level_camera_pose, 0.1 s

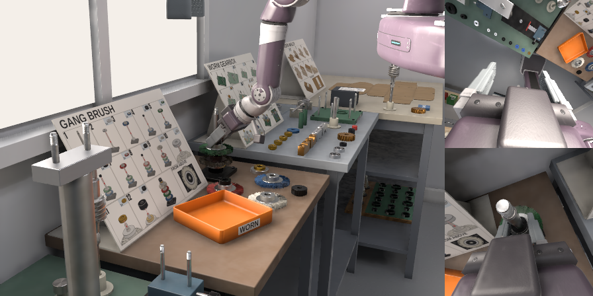R -15 388 1365, -60 70 39, 55 1 84, 37. L -44 8 625, 0 100 0, 11 0 99, 94. Base. Camera 497, 0 29 96, 100 -1 0
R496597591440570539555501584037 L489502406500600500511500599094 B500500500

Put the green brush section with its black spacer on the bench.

R496593591440570539555501584027
